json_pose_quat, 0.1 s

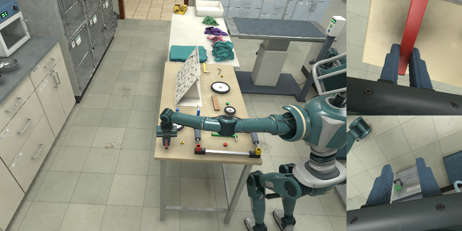R 388 -300 1033, 0 0 -100, 86 -51 0, 34. L 296 767 866, 0 0 -100, -25 -97 0, 15. Base. Camera -581 1052 1882, 71 -26 -66, -31 -95 4
{"right": {"position": [0.388, -0.300, 1.033], "rotation": [0.001, 0.870, 0.493, -0.002], "gripper": 0.034}, "left": {"position": [0.296, 0.767, 0.866], "rotation": [0.001, -0.992, 0.128, 0.001], "gripper": 0.015}, "base": [0.000, 0.000, 0.000]}

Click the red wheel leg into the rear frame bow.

{"right": {"position": [0.410, -0.300, 1.062], "rotation": [0.002, 0.870, 0.493, -0.001]}, "left": {"position": [0.296, 0.767, 0.869], "gripper": 0.000}}
